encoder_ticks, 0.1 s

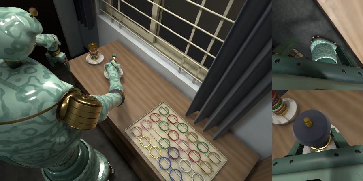R joints 51 1 -52 52 34 -43 -155, 661 18 79, 64 36 -68, 50 -87 0, 70. L joints 80 60 -91 115 102 -94 95, 423 279 165, 1 0 -100, 17 -98 0, 110. Torso joints 319. Base. Camera -132 -501 980, 58 23 -78, 42 -90 5
2630,2054,1453,2640,2431,1563,289,70,2957,2729,1010,3351,3213,979,3124,110,319,0,0,2048

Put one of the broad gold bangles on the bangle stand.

2649,2036,1388,2540,2435,1664,281,66,2956,2729,1010,3351,3213,980,3122,110,320,0,0,2048
